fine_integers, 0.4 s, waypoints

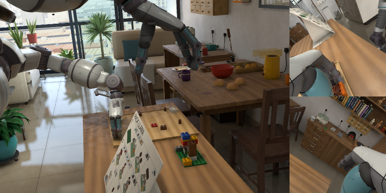R 602 -348 502, 0 0 -100, 100 0 0, 119, tips 21 -14 152, 30 130 154, 6 130 155. L 516 364 30, 0 -1 -100, 4 100 -1, 27, tips 22 -32 153, 33 -79 155, 9 -80 154. Base. Camera 391 -1149 684, 17 94 -30, 98 -21 -7
60183,-34787,50217,-22201,-22207,32,11900,2130,-1356,15192,2995,12957,15361,574,13026,15452,51618,36364,2993,-700,-31398,98,2693,2159,-3206,15301,3335,-7895,15457,889,-7982,15412,0,0,0

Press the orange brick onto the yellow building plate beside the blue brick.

60186,-34783,50225,-22202,-22209,32,11900,2124,-1353,15192,2996,12954,15362,572,13023,15453,51623,36361,2988,-699,-31398,101,1110,2366,-5993,14491,3146,-6504,14963,790,-6782,14910,3,-5,-2
